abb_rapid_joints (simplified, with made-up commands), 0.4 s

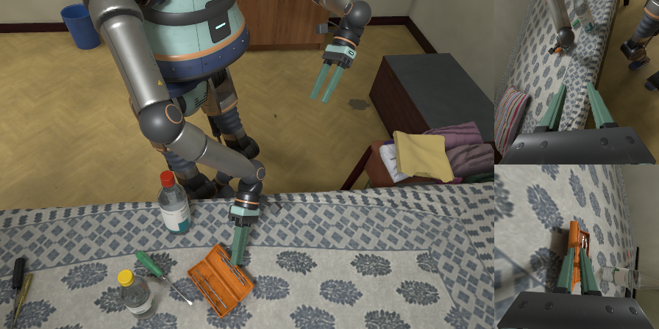R joints 57 22 -116 64 -152 80 78, 489 -329 64, 37 -69 -62, -13 -70 70, 10. L joints 37 45 -42 110 85 -70 103, 420 87 304, 9 -69 -72, -84 34 -42, 40. Torso joints 378. Camera 730 -609 896, -39 50 -77, 76 64 3
T_ROB_R: MoveAbsJ [56.9,21.7,-115.5,63.8,-152.4,79.9,77.7], v10, fine, tool0;
T_ROB_R: g_MoveTo 10.3;
T_ROB_L: MoveAbsJ [37.1,44.9,-42.4,109.8,85.1,-69.5,103.2], v10, fine, tool0;
T_ROB_L: g_MoveTo 40.2;
Set_torso [378.3];

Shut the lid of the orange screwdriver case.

T_ROB_R: MoveAbsJ [58.5,25.8,-115.6,69.6,-153.4,79.4,78.5], v60, fine, tool0;
T_ROB_R: g_MoveTo 10.2;
